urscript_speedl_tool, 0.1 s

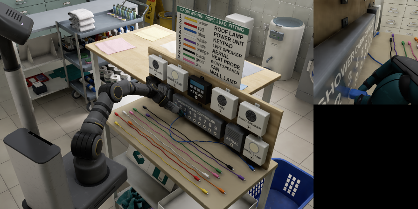R 130 986 1365, 55 77 32, 52 -1 -86, 0, tips 11 32 103, 13 49 105, 5 38 53. Base. Camera 1054, 0 56 83, 100 1 0

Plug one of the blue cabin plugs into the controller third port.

speedl(in_tool([-0.031, 0.008, -0.029, 0.00, 0.00, 0.00]), a=5)
rq_move(255)
set_thumb([-0.036, -0.099, 0.060])
set_index([-0.027, 0.112, 0.076])
set_middle([0.000, 0.000, 0.000])
set_base([0.000, 0.000, 0.00])
